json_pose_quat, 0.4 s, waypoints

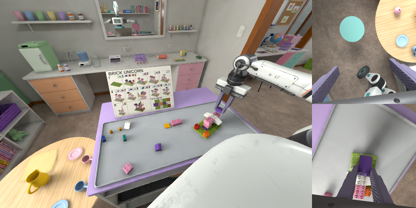R 268 -602 125, 0 0 -100, -100 2 0, 31. L 255 500 180, 0 0 -100, 84 -55 0, 128. Base. Head -37 40. Camera 137 -51 532, 61 -46 -65, -60 -80 0
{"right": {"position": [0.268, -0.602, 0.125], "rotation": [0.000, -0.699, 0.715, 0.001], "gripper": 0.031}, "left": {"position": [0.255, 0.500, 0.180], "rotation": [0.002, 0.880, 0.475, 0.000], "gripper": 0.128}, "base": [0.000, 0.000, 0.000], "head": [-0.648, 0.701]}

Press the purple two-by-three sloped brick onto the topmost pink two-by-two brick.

{"right": {"position": [0.269, -0.603, 0.124], "rotation": [-0.002, -0.700, 0.714, 0.001], "gripper": 0.000}, "head": [-0.646, 0.702]}
